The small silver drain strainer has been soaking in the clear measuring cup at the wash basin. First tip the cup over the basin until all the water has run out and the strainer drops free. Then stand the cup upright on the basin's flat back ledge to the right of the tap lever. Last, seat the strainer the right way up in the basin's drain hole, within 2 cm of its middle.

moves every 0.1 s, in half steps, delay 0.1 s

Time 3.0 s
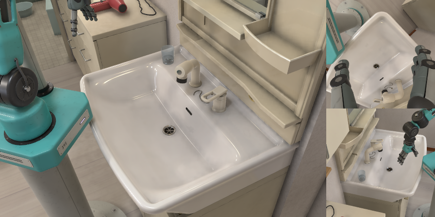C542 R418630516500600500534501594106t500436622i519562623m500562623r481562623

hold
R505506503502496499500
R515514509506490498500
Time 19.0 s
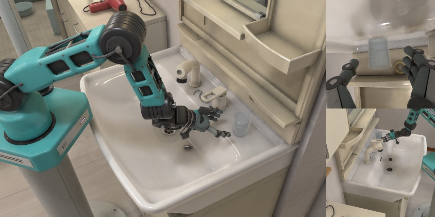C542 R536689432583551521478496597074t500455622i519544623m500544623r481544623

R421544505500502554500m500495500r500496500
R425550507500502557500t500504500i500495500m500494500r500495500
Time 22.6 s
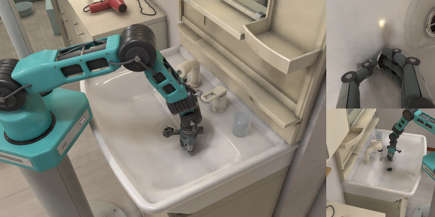C542 R510729445497598521486479597005t500489622i519509623m500509623r481510623

Rt500501500i500495500m500500499r500495500
Rt500503499i500499499m500498499r500498499
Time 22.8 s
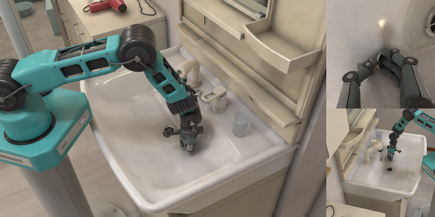C542 R510729445497598521486479597003t500490622i519507623m500508624r481508624

Rt500508496i500497498m500495498r500496498
Rt500514493i500495497m500492497r500493496
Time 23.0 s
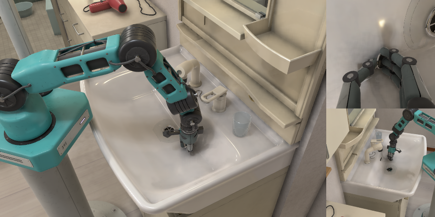C542 R510729445497598521486479597004t500490622i519507623m500508623r481507624

Rt500514493i500494497m500492497
Rm500491497r500493497
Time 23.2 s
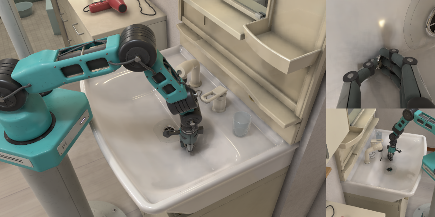C542 R510729445497598521486479597001t500492621i519505622m500508623r481506623

Ri500498499m500489496
Ri500500501r500493497
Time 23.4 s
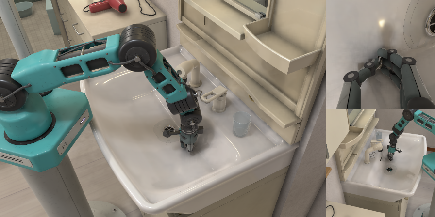C542 R510728445497598521486479597001t500493621i519502621m500509623r481506623

Ri500501501m500488495
R500500500
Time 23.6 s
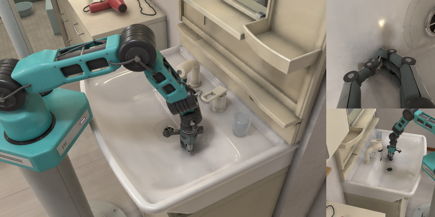C542 R510728445497598521486479597000t500493621i519502621m500509623r481506623

R500498500
R495490504497500500500
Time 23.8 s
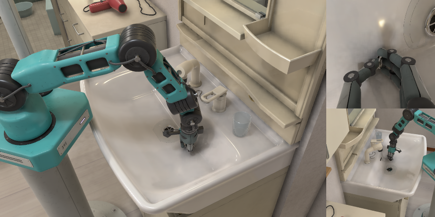C542 R510728445497598521486479597000t500493621i519502621m500508623r481506622

R490480510
R485478523
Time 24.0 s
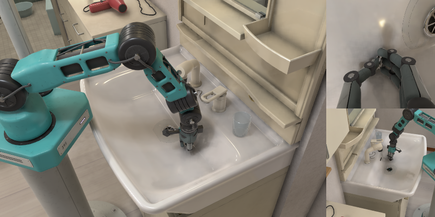C542 R509727446497598520486480597000t500493621i519502621m500508623r481505622

R478484536
R475490542
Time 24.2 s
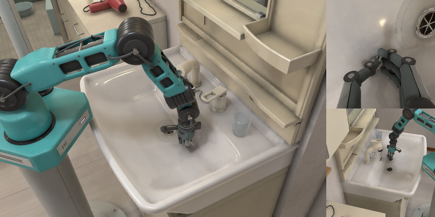C542 R507725449497598520486480597000t500493621i519502621m500508623r481505622

R478494533
R487498521
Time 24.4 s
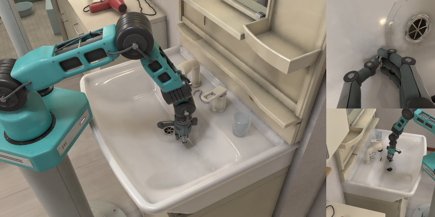C542 R505724453497598520486480597000t500493621i519502621m500508623r481505622

hold
hold
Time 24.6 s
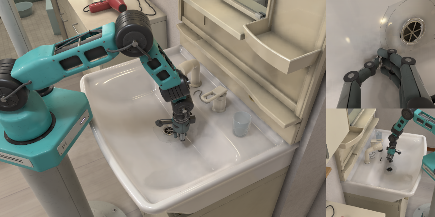C542 R503724455497598520486480597000t500493621i519502621m500508623r481505622

hold
R497498505496496498500
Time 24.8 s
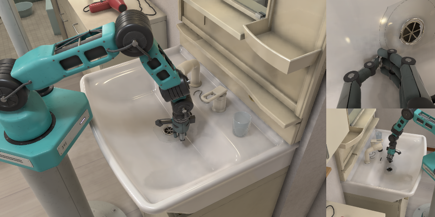C542 R503724455497598520486480597000t500493621i519502621m500508623r481505622

R493496511489490493500
R488494520479480487500
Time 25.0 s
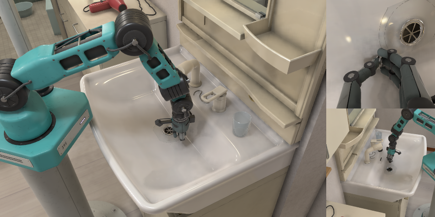C542 R503723455498598518483482597000t500493621i519502621m500508623r481505622

R482494525469474481500i500501501m500488494r500495498
R478494533462470479500
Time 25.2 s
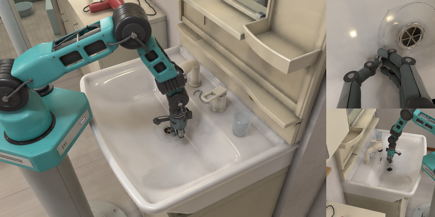C542 R502723457503600509475492596000t500493621i519502621m500508623r481505622

R475496533461468478500
R475498536460466476500
